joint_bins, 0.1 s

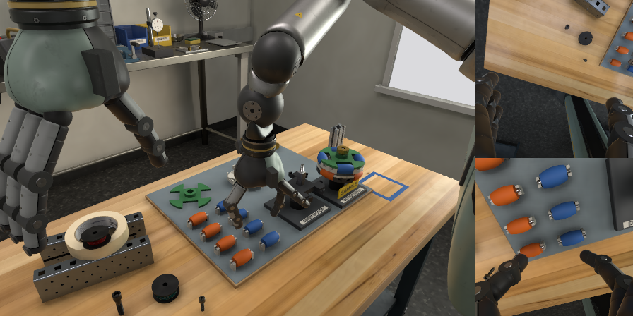R joints 117 11 -117 114 -60 17 -50, 427 -17 103, -1 0 -100, -47 -88 1, 64, tips 0 -42 144, 23 101 131, 0 40 146, -23 102 130. L joints -14 143 35 117 -69 49 -120, 430 280 337, 0 0 -100, 0 -100 0, 126, tips 0 76 145, 23 -74 147, 0 -74 147, -23 -74 147. Torso joints 676. Base. Camera 168 413 513, 51 -71 -49, -81 -58 0

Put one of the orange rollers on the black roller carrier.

127 117 125 120 132 130 111 131 128 128 128 128 128 128 128 128 128 128 128 128 128 128 128 128 128 128 128 255 128 128 128 128 128 128 128 128 128 128 128 128 128 128 128 128
